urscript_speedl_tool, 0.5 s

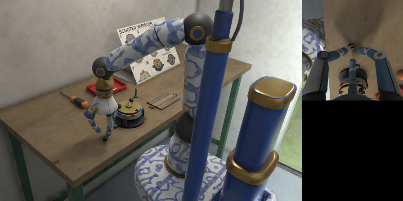R -137 622 840, 0 100 0, -51 -1 86, 30, tips 0 -23 146, 20 12 146, -20 12 146. Base. Camera 667, 3 50 86, 100 -6 0

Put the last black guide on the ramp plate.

speedl(in_tool([0.006, -0.009, 0.019, 0.01, -0.01, 1.34]), a=5)
rq_move(201)
set_thumb([0.000, 0.000, 0.000])
set_index([0.000, 0.000, 0.000])
set_middle([0.000, 0.000, 0.000])
set_base([0.000, 0.000, 0.000])
